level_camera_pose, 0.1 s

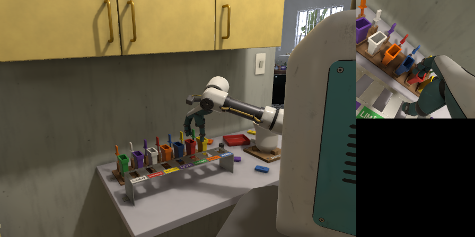R 56 356 960, 0 100 -1, -56 1 83, 66, tips 15 8 125, 24 87 126, 6 90 125, -10 40 65, -21 39 58. Base. Camera 517, -1 28 96, 100 3 0
R514589490500600499444501583066t500500500i500500500m500500500r500500500l500500500 B500500500

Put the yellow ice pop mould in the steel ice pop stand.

R518593504500600500447500585071t500496500i500502500r500500501l501500501
